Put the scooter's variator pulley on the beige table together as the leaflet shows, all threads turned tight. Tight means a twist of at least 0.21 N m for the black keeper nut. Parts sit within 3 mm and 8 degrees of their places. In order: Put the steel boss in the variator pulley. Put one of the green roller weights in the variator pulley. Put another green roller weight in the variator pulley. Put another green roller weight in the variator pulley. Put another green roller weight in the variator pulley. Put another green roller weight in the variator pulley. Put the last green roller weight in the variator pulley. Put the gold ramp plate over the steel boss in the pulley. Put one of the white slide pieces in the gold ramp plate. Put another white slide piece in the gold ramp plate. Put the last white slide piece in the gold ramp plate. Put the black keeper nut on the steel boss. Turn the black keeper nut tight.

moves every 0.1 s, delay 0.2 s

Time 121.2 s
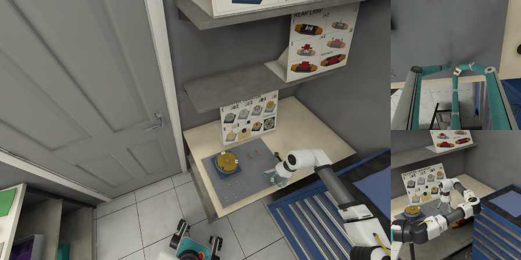C555 R612724318500600500597500475023t500478699i515506698m485506698e632648231

R498488500
R498475500
R495457500500499500500
R489445501501496500500
R474445503501489501500
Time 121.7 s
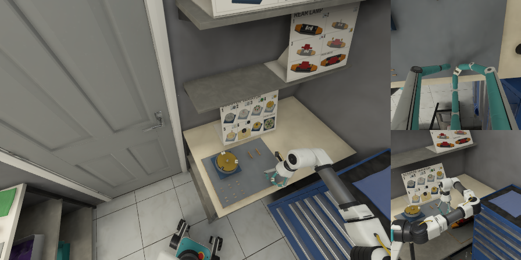C555 R612720318500600500597500475023t500478699i515506698m485506698e632646231

R457454506502481502500e493483512
R442470508503474502500e491487519
R432484510503469503500e490493523
R427493510504467503500e490498524
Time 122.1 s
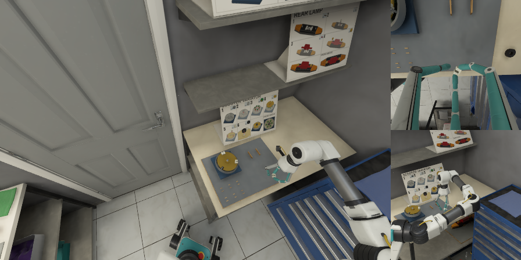C555 R604705319499600501599502487024t500478699i515506698m485506698e630640234

R425497510504466503500e488501528
R424498510505466503500e487500528
R424499510506466503500
R424499510506466502500
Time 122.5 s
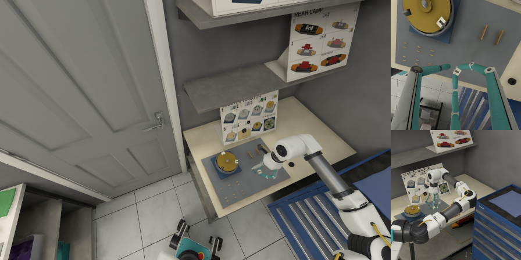C555 R581702323495600504597504523024t500478699i515506698m485506698e626639243

R425499510506466502500
R427500510506467502500
R432502509506469502500
R445507507506476501500
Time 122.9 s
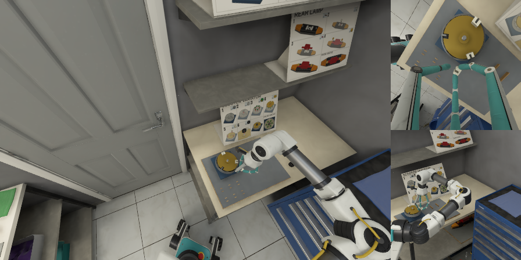C555 R558702327491599508582503557024t500478699i515506698m485506698e620639254

R461511504505483501500e488505517
R477511502
R489507500501495501500
hold
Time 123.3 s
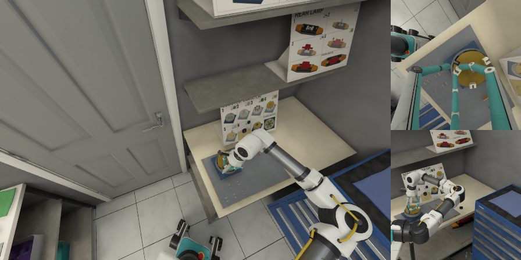C555 R542705329488599511565500576024t500478699i515506698m485506698e615640261

hold
R499499500
hold
hold
